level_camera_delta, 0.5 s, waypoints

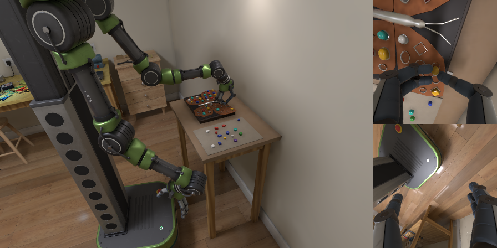R -149 874 607, -30 95 5, 80 28 -53, 126, tips 0 -75 146, 12 74 147, -12 74 147. L 168 681 1140, -6 100 -3, 90 7 43, 7, tips 0 13 129, 12 -12 131, -12 -11 130. Base. Camera 1505, -5 58 81, 100 9 0

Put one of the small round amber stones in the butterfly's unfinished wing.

R500500500 L501513500501500501498t500499500i500502499m500500500 B500500500
